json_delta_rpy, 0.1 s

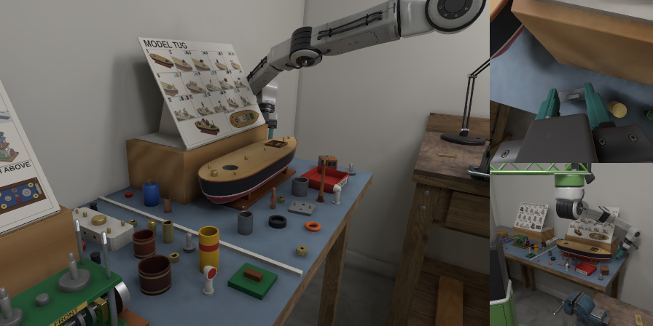R 808 273 45, -43 19 -88, 39 92 0, 40. Base. Camera -320 697 376, 90 -28 -32, -29 -96 3

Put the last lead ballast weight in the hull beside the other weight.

{"arm": {"grip": 0.00}}
